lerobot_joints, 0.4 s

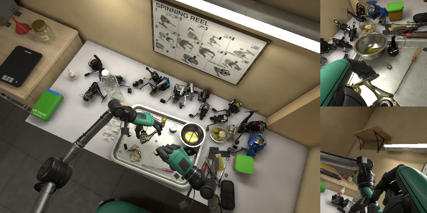R joints 38 44 -29 110 114 -36 -47, 517 -31 226, 22 77 -60, 33 52 79, 0, tips 18 35 107, 19 55 108, 7 44 66, -10 42 58, -22 41 53. L joints 68 21 -43 65 82 -80 -21, 594 48 104, -32 -20 -92, -56 83 1, 81, tips 15 -1 124, 24 -96 125, 7 -98 125, -10 -43 56, -22 -42 51. Torso joints 199. Base. Camera 399 -78 1039, 34 12 -93, 35 -94 0
{"right_j1.pos": 38.0, "right_j2.pos": 43.5, "right_j3.pos": -29.0, "right_j4.pos": 110.4, "right_j5.pos": 114.3, "right_j6.pos": -36.3, "right_j7.pos": -47.5, "right_grip.pos": 0, "right_thumb_x.pos": 18.0, "right_thumb_y.pos": 35.0, "right_thumb_z.pos": 106.8, "right_index_x.pos": 19.0, "right_index_y.pos": 55.1, "right_index_z.pos": 108.2, "right_middle_x.pos": 6.7, "right_middle_y.pos": 44.0, "right_middle_z.pos": 65.9, "right_ring_x.pos": -10.4, "right_ring_y.pos": 41.6, "right_ring_z.pos": 58.4, "right_little_x.pos": -21.7, "right_little_y.pos": 41.0, "right_little_z.pos": 52.8, "left_j1.pos": 68.2, "left_j2.pos": 20.7, "left_j3.pos": -43.1, "left_j4.pos": 65.3, "left_j5.pos": 81.8, "left_j6.pos": -79.8, "left_j7.pos": -20.7, "left_grip.pos": 85, "left_thumb_x.pos": 15.2, "left_thumb_y.pos": -0.8, "left_thumb_z.pos": 124.4, "left_index_x.pos": 24.0, "left_index_y.pos": -96.2, "left_index_z.pos": 125.2, "left_middle_x.pos": 6.6, "left_middle_y.pos": -97.8, "left_middle_z.pos": 125.2, "left_ring_x.pos": -10.0, "left_ring_y.pos": -43.2, "left_ring_z.pos": 55.6, "left_little_x.pos": -21.8, "left_little_y.pos": -41.7, "left_little_z.pos": 50.5, "t1.pos": 199.3, "forward.pos": 0.0, "left.pos": 0.0, "turn_left.pos": 0.0}

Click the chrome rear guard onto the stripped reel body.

{"right_j1.pos": 38.0, "right_j2.pos": 43.5, "right_j3.pos": -29.0, "right_j4.pos": 110.4, "right_j5.pos": 114.2, "right_j6.pos": -36.2, "right_j7.pos": -47.5, "right_grip.pos": 0, "right_thumb_x.pos": 18.3, "right_thumb_y.pos": 39.1, "right_thumb_z.pos": 105.1, "right_index_x.pos": 19.6, "right_index_y.pos": 51.3, "right_index_z.pos": 106.2, "right_middle_x.pos": 6.7, "right_middle_y.pos": 44.1, "right_middle_z.pos": 65.9, "right_ring_x.pos": -10.6, "right_ring_y.pos": 41.8, "right_ring_z.pos": 58.3, "right_little_x.pos": -21.1, "right_little_y.pos": 40.2, "right_little_z.pos": 53.4, "left_j1.pos": 64.7, "left_j2.pos": 24.6, "left_j3.pos": -38.0, "left_j4.pos": 71.3, "left_j5.pos": 84.3, "left_j6.pos": -77.8, "left_j7.pos": -6.0, "left_grip.pos": 69, "left_thumb_x.pos": 17.2, "left_thumb_y.pos": -38.4, "left_thumb_z.pos": 120.4, "left_index_x.pos": 22.6, "left_index_y.pos": -76.5, "left_index_z.pos": 125.7, "left_middle_x.pos": 6.3, "left_middle_y.pos": -79.1, "left_middle_z.pos": 124.1, "left_ring_x.pos": -10.1, "left_ring_y.pos": -43.5, "left_ring_z.pos": 55.5, "left_little_x.pos": -21.4, "left_little_y.pos": -41.7, "left_little_z.pos": 50.5, "t1.pos": 199.3, "forward.pos": 0.0, "left.pos": 0.0, "turn_left.pos": 0.0}
